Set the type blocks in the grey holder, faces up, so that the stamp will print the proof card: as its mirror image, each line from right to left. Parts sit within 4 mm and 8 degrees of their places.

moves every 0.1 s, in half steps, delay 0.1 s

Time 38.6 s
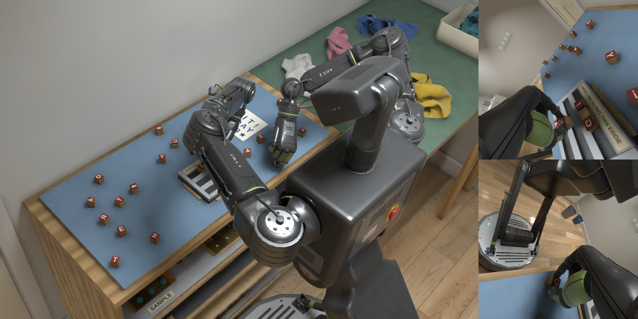C547 R550792523476597497508499400007t515531624i516560625m507545562r490543556l478542551e619707554 L502782510509598480571508570006t515468624i515439625m507455563r490457556l478458551e494714468

L501518496
Re500498500 L500520497e501524501
L500520497e503530503
L500516497e503520500
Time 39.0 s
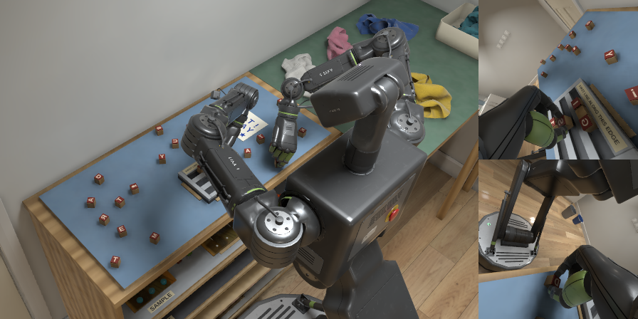C547 R550792523476597497508499400007t515531624i516560625m507545562r490543556l478542551e619707554 L502786510506598482570509571006t515468624i515439625m507455563r490457556l478458551e494719468

L500510497e501516499
L500506497
hold
L501502496
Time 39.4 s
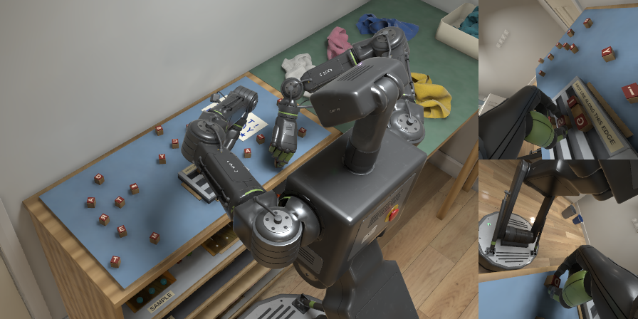C547 R550792523476597497508499400007t515531624i516560625m507545562r490543556l478542551e619706554 L502788510506598482570509571006t515468624i515439625m507455563r490457556l478458551e494721468

hold
R500496497 Lt501490497i502510497
R500488497e508506500 Lt500497499i500503499
R500476497e516504498 Lt500501500i500499500
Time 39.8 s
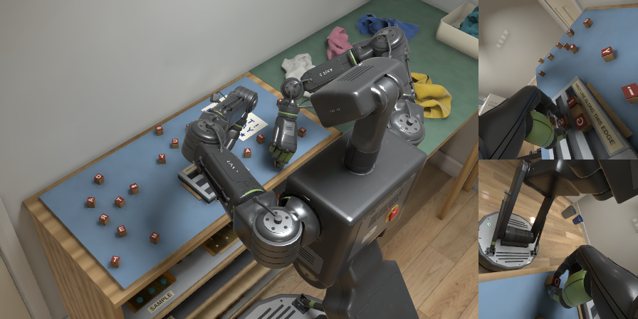C547 R550791523476597497508499400007t515531624i516560625m507545562r490543556l478542551e620707554 L502788510506598482570509571007t515469624i516439625m507455563r490457556l478458551e494721468

R500464497e518504498 L501500496t500503500i500497500
R499456496500502500500e517492497 L501494496t500505500i500495500
R491454494500514500500e513482496 L500484497t500506500i500493500m500501505r500502504l500502504
R477458489500528500500e513484496 L497476494500502500500t500504500i499495500m500501504r500501504l500501503e499480499
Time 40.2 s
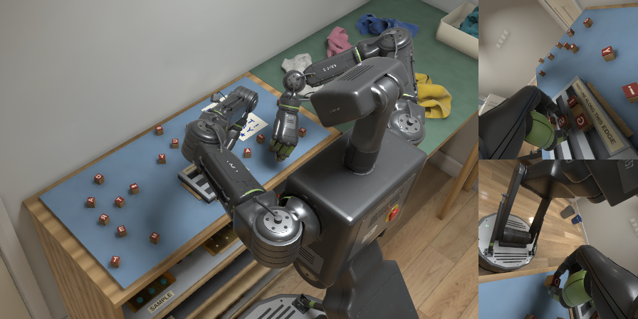C547 R549782523476597498504499400007t515531624i516560625m507545562r490543556l478542551e624705553 L502787510506598482570509571014t515474624i515433625m507456564r490458556l478459551e494720468

R457474481500552500500e506490497 L486468492503508500500m500500506r500502507l501502506e486468492
R443490475500574500500e499494499 L473470485503516500500m500500506e469474483
R446496475500570500500e489488500 L462482479503522500500m500500506r500500504l500500503e459488476
R456496479500556503500e475470497 L454492478503526500500m500500505r500500502l500500502e456496471
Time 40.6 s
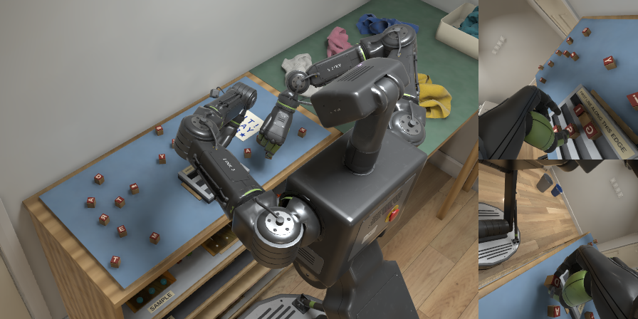C547 R538779519479597510455500411007t515531624i516560625m507545562r490543556l478542551e623702553 L495781507504599483579507561017t515476624i515431625m507457572r490459563l478460557e487715464

R462500482500548503500 L454498478504528501500i500501500r500500502l500500502e460484469
R464498482501546501500 L454498478504528501500l501501502e464468468
R474496486500536500500 L467498482503520500500r500500502e476472476
R486496492499522501500e457450484 L480498486501512501500
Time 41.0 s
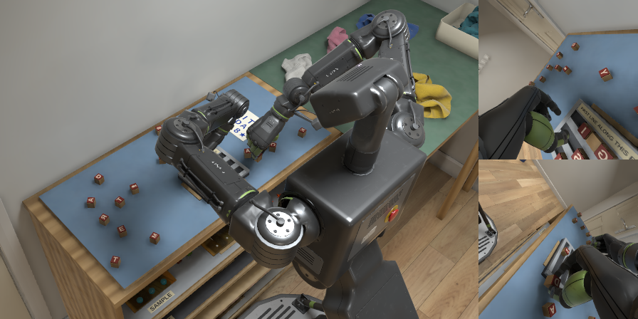C547 R532779517483597516432500427007t515531624i516560625m507545562r490543556l478542551e611687550 L487782503501599485588506547017t515476624i515431625m507456574r490459565l479461559e479710458

R493498493499512501500e476476490 L489498492501508501500
R494500483497506500500e496518507 L491498494500508500500
R493502479496506499500e523568525 L487498493500506500500
R491498494500512500500e541594529 L487498493501506499500
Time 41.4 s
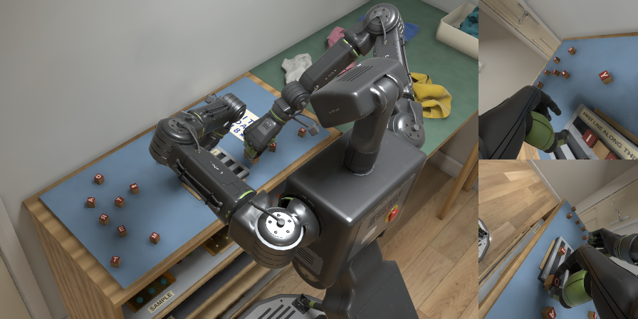C547 R530780514484597515426498433007t515531624i516560625m507545562r490543556l478542551e611691551 L484782502500599486591506541017t515476624i515431625m507456574r490459566l479461560e477708456

R489498494501512501500e538610524 L489498492501508499500
R487498487501510501500e528620517 L489496492501508501500
R491498497501512501500e530628507 L487498490501506501500e496494496
R492496503503512500500e523624494 L486498492503506500500e491500489
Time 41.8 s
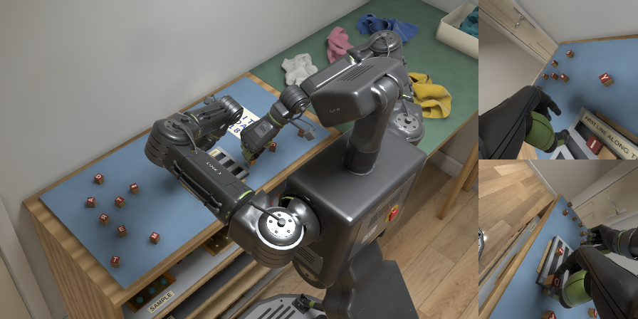C547 R527779514485597518421499439007t515531624i516560625m507545562r490543556l478542551e618716555 L481781501499599487593506537017t515476624i515431625m507456574r490459566l479461560e475707453

R490496496503510500500e507620487 L489498492501508499500
R490496496501512501500e501618476 L489498492501508499500
R493498499500514500500e498610470 L489500492500508500500
R493496496500512500500e490596468 L487498493501506501500
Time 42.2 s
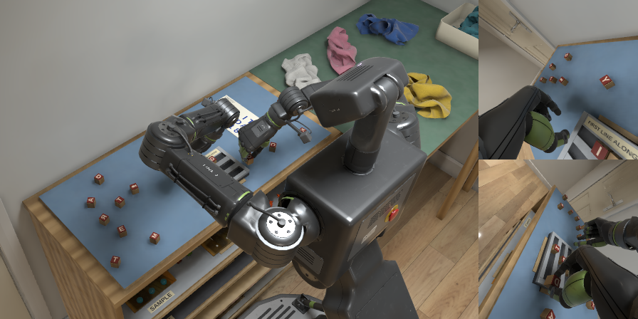C547 R526779514487597520416499446007t515531624i516560625m507545562r490543556l478542551e619742550 L479782500498599487595505531017t515476624i515431625m507456574r490459566l479461560e473707450

R493498496501512501500e484586465 L487498493501506501500
R493498496501512501500e483576463 L487498493501508499500
R491498494500512500500e478562465 L489498492501508499500
R491498494500512500500e477554466 L487498490501506501500
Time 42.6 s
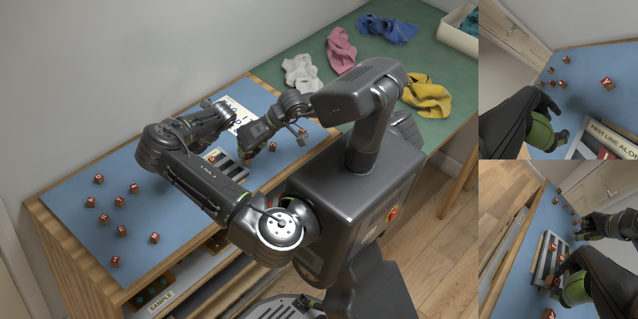C547 R524779514488597521411499454007t515531624i516560625m507545562r490543556l478542551e616758542 L476782499498599488597505526017t515476624i515431625m507456574r490459566l479461560e470706448

R483498492501518501500e457578441 L479498488503512500500
R472498486501532501500e424612398 L462498482504522499500
R464498482500544500500e405610371 L449498475504530499500
R462498482501550499500e402580368 L446498472504532499500e462498435
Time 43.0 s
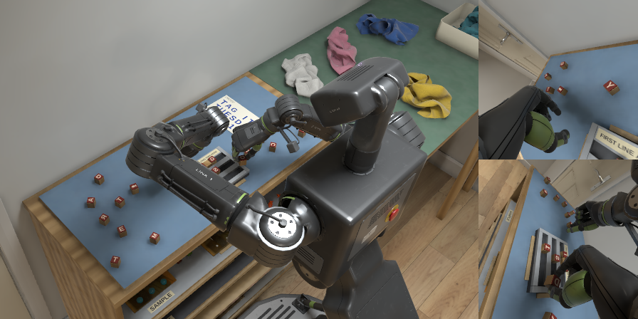C547 R519779512493597522403498475007t515531624i516560625m507545562r490543556l478542551e602779523 L468782495497600491599504510017t515476624i515431625m507456574r490459566l479461560e465703439

R466496483501544499500e417548388 L439498468504536499500
R481496490500526500500e451522436 L416498460507550496500
Re483506478 L415498461507552496500
R500496500503502500500 L453496477504530499500
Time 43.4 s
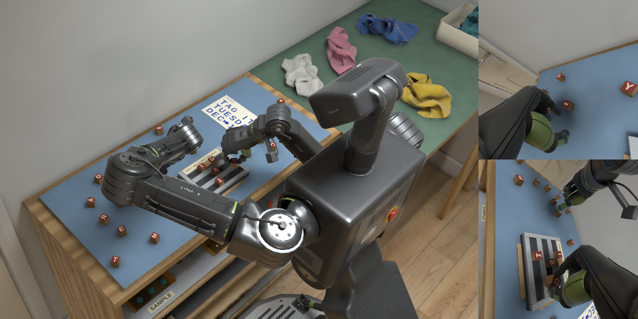C547 R515779510498597523400499497007t515531624i516560625m507545562r490543556l478542551e591786507 L451782488497600497597502477017t515476624i515431625m507456574r490459566l479461560e456702417

L491496494
hold
L501498501
hold
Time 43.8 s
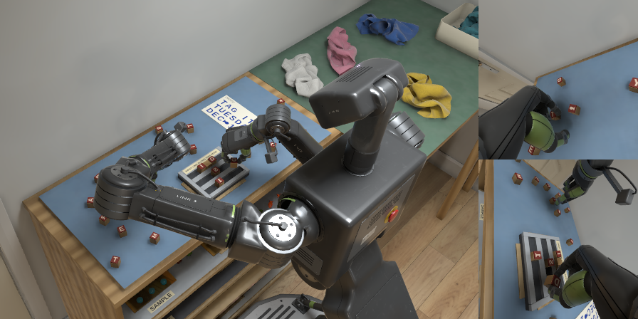C547 R515779511499597524400499497007t515531624i516560625m507545562r490543556l478542551e590786507 L450782487497600497596502473017t515476624i515431625m507456574r490459566l479461560e456702414

Rt502516495i502486496 L500498497500500500500
L497498497500504500500
R500498500 L490500496500508500500
L491502494
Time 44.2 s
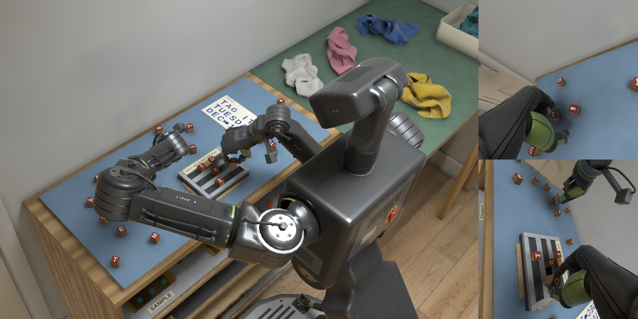C547 R514779511499597524400499497007t515531624i515561626m507545562r490543556l478542551e590786507 L448782487497600497595502470017t515476624i515431625m507456574r490459566l479461560e455703413

hold
L503498500
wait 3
R503498500
R504498501 L504496501
hold
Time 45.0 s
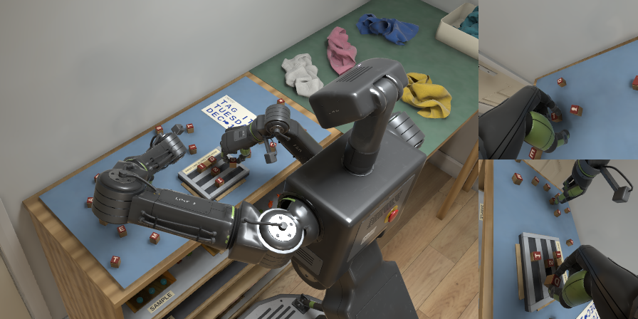C547 R514779511499597524400499497007t515531624i515561626m507545562r490543556l478542551e590786507 L448782486497600497595502470017t515476624i515431625m507456574r490459566l479461560e455703412

L504498501
hold
hold
hold
